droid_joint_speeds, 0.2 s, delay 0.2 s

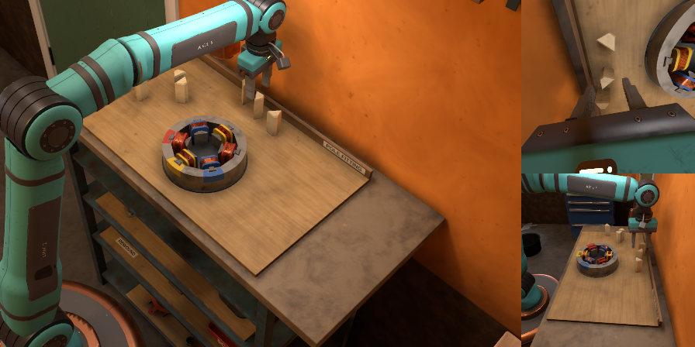R joints -16 10 88 0 82 -97, 731 194 112, 0 0 -100, -92 -39 0, 50. Camera 119 -855 1197, 34 56 -76, 88 -47 5

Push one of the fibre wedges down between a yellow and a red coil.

[0.01, 0.01, 0.11, 0.00, -0.12, 0.00, 0.55]
